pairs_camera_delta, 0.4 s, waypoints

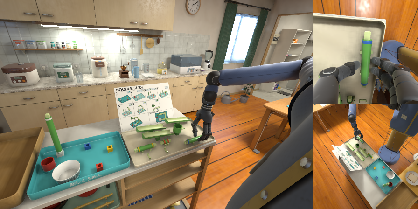R 261 197 888, -17 95 27, 44 32 -84, 29, tips 0 -27 176, 15 25 178, -15 26 178. Base. Camera 595, 5 -90 -44

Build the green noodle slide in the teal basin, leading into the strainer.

position x=+0 y=+8 z=+4 rotation rx=+0.2 ry=+0.0 rz=+0.2 thumb thumb_x=+0 thumb_y=+1 thumb_z=+0 index index_x=+0 index_y=+0 index_z=+0 middle middle_x=+0 middle_y=-1 middle_z=+0 | base forward=+0 left=+0 turn_left=+0.0
